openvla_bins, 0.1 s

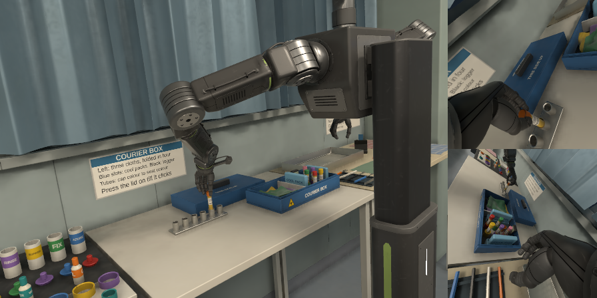R 521 -57 1456, 10 98 18, -99 9 7, 32, tips 13 17 105, 18 62 105, 4 62 105, -11 62 102, -23 63 92. L -51 158 1208, 10 98 19, 19 17 -97, 11, tips 13 -27 104, 17 -49 105, 3 -52 105, -10 -46 102, -23 -48 92. Base. Camera 473, -10 -98 -19

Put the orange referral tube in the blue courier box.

128 128 128 128 128 128 102 128 128 128 128 128 128 128 128 128 128 128 128 128 128 128 128 126 128 128 128 128 0 128 128 128 128 128 128 128 128 128 128 128 128 128 128 128 128 128 128
